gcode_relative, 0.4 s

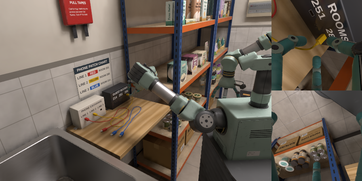R 314 -9 115, 0 0 -100, 0 100 0, 142, tips 0 -82 147, 71 41 147, -71 41 147. L 561 554 94, 40 58 -71, 40 58 71, 42, tips 0 29 146, 26 -14 146, -25 -15 147. Base. Camera -623 483 600, 92 3 -39, 1 -100 -6

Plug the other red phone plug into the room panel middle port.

T1 G91 G1 X-0.3 Y0.1 Z0.1
T2 G91 G1 X-98.2 Y25.1 Z31.6 A0.2 B0.0 C6.0 S42.2
